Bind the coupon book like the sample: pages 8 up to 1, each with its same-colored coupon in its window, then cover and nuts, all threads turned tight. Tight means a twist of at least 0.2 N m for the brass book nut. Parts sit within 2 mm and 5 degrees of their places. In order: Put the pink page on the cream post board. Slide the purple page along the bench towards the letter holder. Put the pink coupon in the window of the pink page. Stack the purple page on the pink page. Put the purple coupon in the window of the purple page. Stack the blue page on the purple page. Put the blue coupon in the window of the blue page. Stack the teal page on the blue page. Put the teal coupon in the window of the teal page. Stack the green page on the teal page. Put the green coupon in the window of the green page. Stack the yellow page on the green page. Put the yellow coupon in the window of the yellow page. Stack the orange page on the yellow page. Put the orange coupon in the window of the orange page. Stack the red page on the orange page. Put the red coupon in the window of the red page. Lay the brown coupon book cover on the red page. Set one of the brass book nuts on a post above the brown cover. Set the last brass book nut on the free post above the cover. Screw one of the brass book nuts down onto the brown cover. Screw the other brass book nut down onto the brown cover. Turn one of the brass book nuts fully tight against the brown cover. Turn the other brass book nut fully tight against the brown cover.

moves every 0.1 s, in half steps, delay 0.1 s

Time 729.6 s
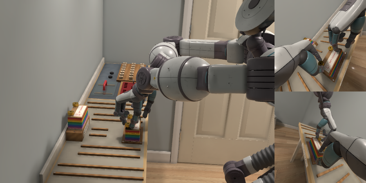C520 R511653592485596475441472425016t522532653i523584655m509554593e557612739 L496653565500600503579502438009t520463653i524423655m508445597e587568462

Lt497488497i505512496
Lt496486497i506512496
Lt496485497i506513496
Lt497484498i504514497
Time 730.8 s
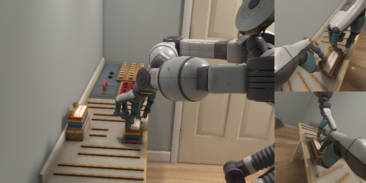C520 R511653592485596476441472425016t522532653i523584655m509554593e557612739 L496653565500600503579502438002t503458653i540427654m508445597e587568462

Ri500497500 Lt516508500i485492500
Lt512503499i489498499
Lt507496499i494505499
Lt503489498i499512498
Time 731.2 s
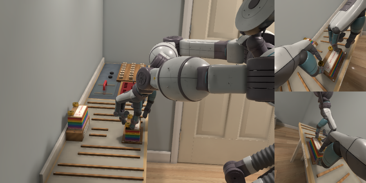C520 R511653592485596476441472425016t522532653i523584655m509554593e557612739 L496653565500600503579502438013t521465652i524420654m508445597e587568462

Lt502487498i501513498
Lt499489498i502512497
Lt498489498i503511497
Lt497488498i504512497
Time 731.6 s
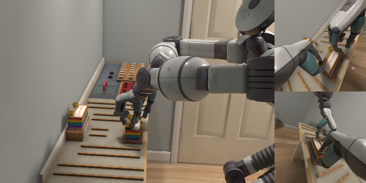C520 R511653592485596475441472425016t522532653i523584655m509554593e557612739 L496653565500600503579502438009t520463653i524423654m508445597e587568462

Lt496487498i505512497
Lt496486497i505513496
Lt497485497i505514496
Lt498484497i504515496
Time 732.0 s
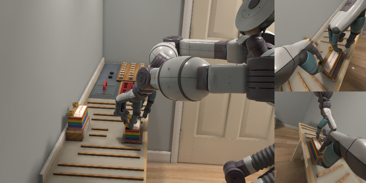C520 R511653592485596476441472425016t522532653i523584655m509554593e557612739 L496653565500600503579502438005t513460653i532425655m508445597e587568462

hold
Lt501485498i499513496
Lt496498500i503501500
Lt495501500i505499500
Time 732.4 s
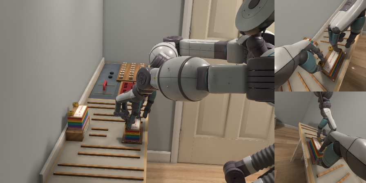C520 R511653592485596475441472425016t522532653i523584655m509554593e557612739 L496653565500600503579502438000t507456652i537429654m508445597e587568461

Lt497503500i504497500
Lt502507500i498494500
Lt510510500i490491500
Lt516509500i485492500
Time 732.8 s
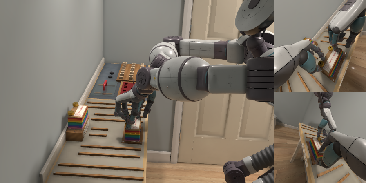C520 R511653592485596475441472425016t522532653i523584655m509554593e557612739 L496653565500600503579502438005t505460652i539425654m508445597e587568462

Lt514505500i486496500
Lt509498499i492502499
Lt504491498i497509498
Lt502487498i500513498
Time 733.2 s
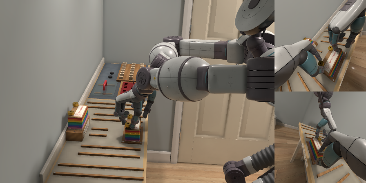C520 R511653592485596475441472425016t522532653i523584655m509554593e557612739 L496653565500600503579502438011t521464652i524422654m508445597e587568462

Lt499488498i502512498
Li503512497
Lt498488498i504512497
Ri500498499 Lt497488497i505512496
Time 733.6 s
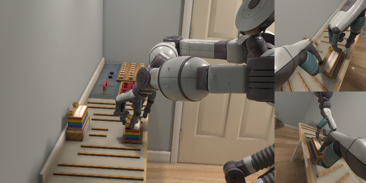C520 R511653592485596475441472425016t522532653i523584655m509554593e557612739 L496653565500600503579502438009t520463653i525423654m508445597e587568462

Lt496486497i505513496
Lt496485497i505514496
Lt497484498i504514497
Lt498484498i502514496
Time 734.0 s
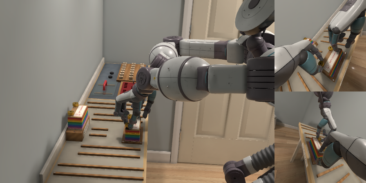C520 R511653592485596476441472425016t522532653i523584654m509554593e557612739 L496653565500600503579502438005t513460652i533425654m508445597e587568461

Ri500497500 Li500514496
Lt497497500i503503500
Lt495501500i504500500
Ri500497500 Lt496502500i504498500
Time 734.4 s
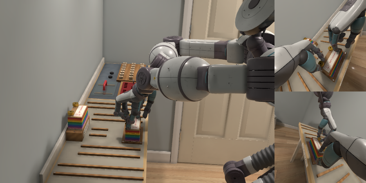C520 R511653592485596476441472425016t522532653i523584655m509554593e557612739 L496653565500600503579502438000t506456653i538430655m508445597e587568462

Lt500505500i500495500
Lt507508500i493492500
Lt514510500i487491500
Lt516508500i485493500
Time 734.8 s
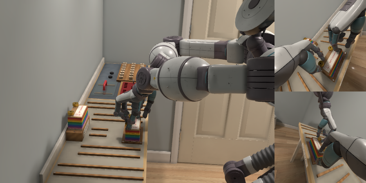C520 R511653592485596476441472425016t522532653i523584655m509554593e557612739 L496653565500600503579502438007t508461653i536423654m508445597e587568462

Lt511502500i490499500
Lt506494499i495507499
Lt503487498i500513498
Lt499487498i501513497
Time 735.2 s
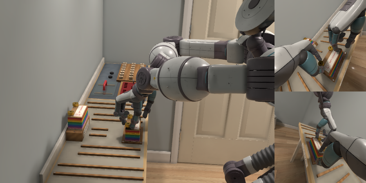C520 R511653592485596475441472425016t522532653i523584655m509554593e557612739 L496653565500600503579502438010t521463652i524422654m508445597e587568462

Li502512497
Lt498489497i503512496
Lt497488497i504512496
Lt496487497i505513496
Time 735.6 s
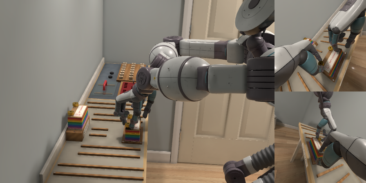C520 R511653592485596475441472425016t522532653i523584655m509554593e557612739 L496653565500600503579502438008t519462653i525423654m508445597e587568462

Lt496486497i506513496
Lt496485498i505514497
Lt498484498i504515497
Lt500485498
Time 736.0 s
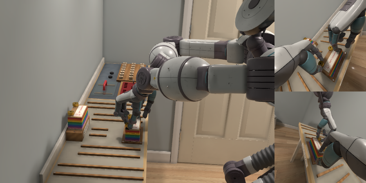C520 R511653592485596476441472425016t522532653i523584655m509554593e557612739 L496653565500600503579502438003t510459653i535427655m508445597e587568462

Lt496496500i503504500
Lt496499500i504501499
Ri500498500 Lt495501500i505499499
Lt498503500i502497499
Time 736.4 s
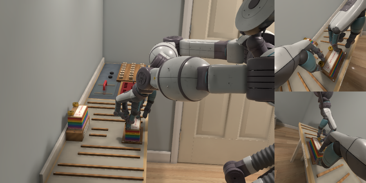C520 R511653592485596475441472425016t522532653i523584655m509554593e557612739 L496653565500600503579502438000t505456653i539429655m508445597e587568462

Lt504507500i496493500
Lt512510500i489491500
Lt516509500i485492500
Lt513505500i487496500
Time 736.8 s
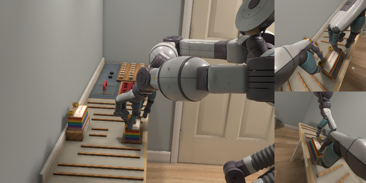C520 R511653592485596475441472425016t522532653i523584655m509554593e557612739 L496653565500600503579502438012t514465653i531420654m508445597e587568462

Lt508497499i493504499
Lt504489498i498511498
Lt502486497i501513497
Lt499488498i502512498
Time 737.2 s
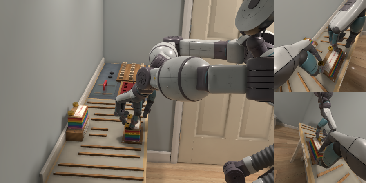C520 R511653592485596475441472425016t522532653i523584655m509554593e557612739 L496653565500600503579502438009t521463652i524423654m508445597e587568462

Lt498489497
Lt497488497i504512497
Ri500497499 Lt496487497i505512496
Lt496486497i506513496
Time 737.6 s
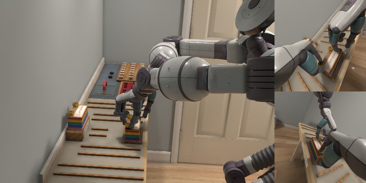C520 R511653592485596475441472425016t522532653i523584655m509554593e557612739 L496653565500600503579502438008t518462653i527424654m508445597e587568462

Lt496485498i505513497
Lt497484498i503514497
Lt499485498i501514496
Lt501485498i500514496
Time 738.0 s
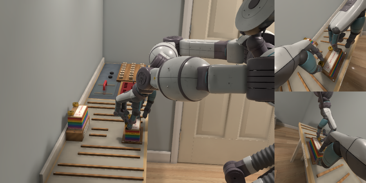C520 R511653592485596476441472425016t522532653i523584655m509554593e557612739 L496653565500600503579502438001t509457653i535428655m508445597e587568461

Lt497498500i504502500
Lt495501500i505500500
Lt496503500i503498500
Lt501506500i499494500
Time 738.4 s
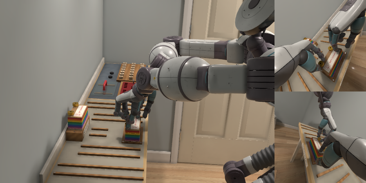C520 R511653592485596476441472425016t522532653i523584655m509554593e557612739 L496653565500600503579502438000t503457653i541429654m508445597e587568462

Lt509509500i492491500
Lt515509500i486491500
Lt515507500i486494500
Lt510500499i491501499
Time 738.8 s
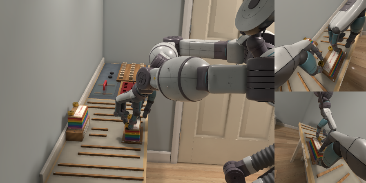C520 R511653592485596476441472425016t522532653i523584655m509554593e557612739 L496653565500600503579502438013t514465653i530420655m508445597e587568462

Ri500497500 Lt505492498i496508498
Lt503487498i500513498
Lt499488498i501513498
Li503512497
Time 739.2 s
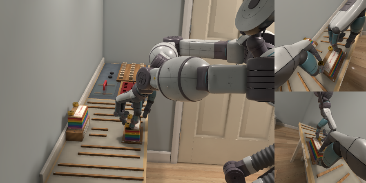C520 R511653592485596476441472425016t522532653i523584655m509554593e557612739 L496653565500600503579502438009t521463653i524423655m508445597e587568462

Lt498488498
Lt497488497i505512496
Lt496486497i505512496
Lt496485497i506513496
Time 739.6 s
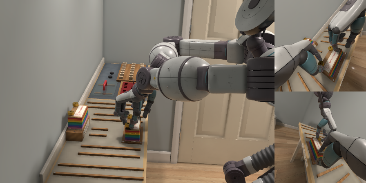C520 R511653592485596475441472425016t522532653i523584655m509554593e557612739 L496653565500600503579502438008t516462653i529424654m508445597e587568462

Lt497485498i504514497
Lt499484498i503515497
Lt500485499
Lt496496500i503503500
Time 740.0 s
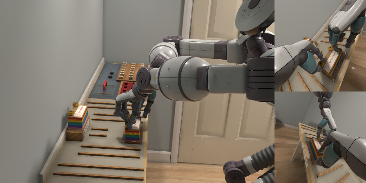C520 R511653592485596476441472425016t522532653i523584655m509554593e557612739 L496653565500600503579502438000t508457653i537429655m508445597e587568461

Lt496500500i504500500
Lt495502500i504498500
Lt499504500i501496500
Lt506508500i495492500
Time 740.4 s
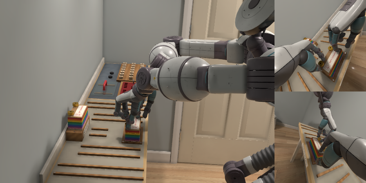C520 R511653592485596475441472425016t522532653i523584655m509554593e557612739 L496653565500600503579502438001t503458653i541428655m508445597e587568462

Lt514509500i488491500
Lt516509499i485493499
Lt512503499i489498499
Lt506496499i494505499
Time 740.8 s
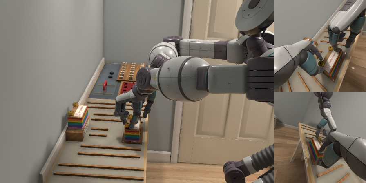C520 R511653592485596475441472425016t522532653i523584655m509554593e557612739 L496653565500600503579502438015t519467653i526419654m508445597e587568462

Lt503489498i499511498
Lt502487498i501513498
Lt499488498i502512497
Lt498489498i503512497
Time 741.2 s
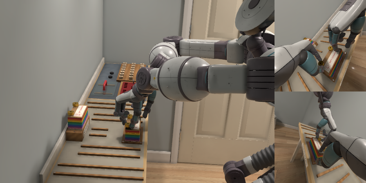C520 R511653592485596475441472425016t522532653i523584655m509554593e557612739 L496653565500600503579502438009t521463652i524423654m508445597e587568462

Lt497488497i504512496
Lt496487497i505512496
Lt496486497i505513496
Lt496485498i504514497
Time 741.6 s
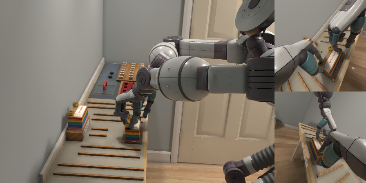C520 R511653592485596475441472425016t522532653i523584655m509554593e557612739 L496653565500600503579502438007t516462653i529424654m508444597e587568462

Lt498484498i503514497
Li502514497
Lt502486498i500514496
Lt496498500i503502500
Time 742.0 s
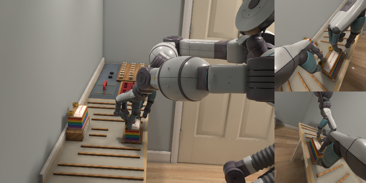C520 R511653592485596476441472425016t522532653i523584655m509554593e557612739 L496653565500600503579502438000t508457653i537429655m508445597e587568462

Ri500498499 Lt494501500i504498500
Lt497503500i503497500
Lt503507500i498493500
Lt511509500i491491500
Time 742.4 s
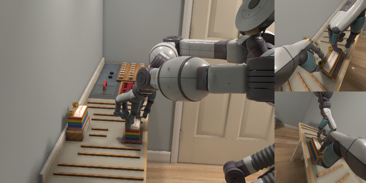C520 R511653592485596476441472425016t522532653i523584654m509554593e557612739 L496653565500600503579502438003t504459653i540427655m508445597e587568462

Lt515509500i485491500
Lt514505500i487496500
Lt509499499i492503499
Lt504491498i497510498
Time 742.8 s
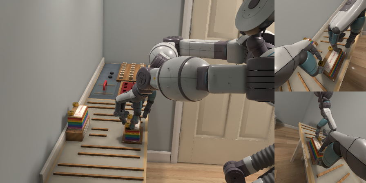C520 R511653592485596476441472425016t522532653i523584654m509554593e557612739 L496653565500600503579502438014t519466653i526419655m508444597e587568462

Ri500497500 Lt502487497i500513497
Lt499488498i501512497
Li503512497
L498502499t498488498i504512497
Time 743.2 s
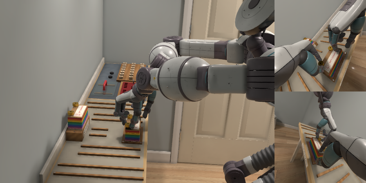C520 R511653592485596476441472425016t522532653i523584655m509554593e557612739 L496653565500600503579502438009t521463652i524423654m508445597e587568462

Lt497487498i505512497
Lt495486497i505513496
Lt496485497i505514496
Lt497485498i504515497
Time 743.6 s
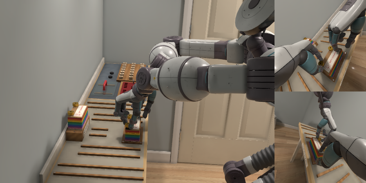C520 R511653592485596476441472425016t522532653i523584655m509554593e557612739 L496653564500600503579502438006t514460653i531424654m508444597e587568462

Lt499485498
Lt500485498i500514496
Lt496497500i503503499
Lt495500500i505500499
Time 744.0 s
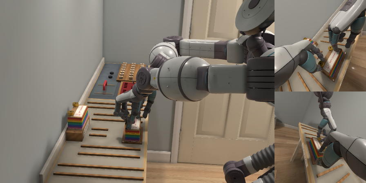C520 R511653592485596476441472425016t522532653i523584655m509554593e557612739 L496653565500600503579502438000t507456653i537429655m508445597e587568462

Lt496502500
Lt500505500i500495500
Ri500497500 Lt507509500i493492500
Lt514510500i487491500
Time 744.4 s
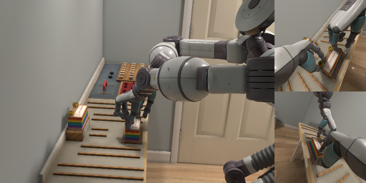C520 R511653592485596476441472425016t522532653i523584655m509554593e557612739 L496653565500600503579502438003t504458653i540426654m508445597e587568462

Lt516508500i486493500
Lt511502500i490499500
Lt506494499i495507499
Lt503487498i499513498
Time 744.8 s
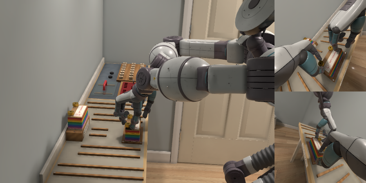C520 R511653592485596475441472425016t522532653i523584655m509554593e557612739 L496653565500600503579502438014t520466653i525419654m508445597e587568462

Lt499487497i501513497
Li502512497
Lt498489497i504512497
Lt497488498
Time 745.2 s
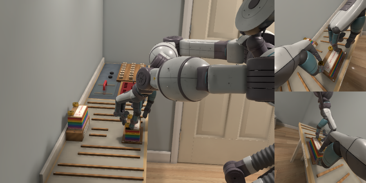C520 R511653592485596475441472425016t522532653i523584655m509554593e557612739 L496653565500600503579502438009t520463653i525423654m508444597e587568462

Lt496487498i505512497
Lt496486498i505513497
Lt496485497i505514496
Lt498484497i504515496
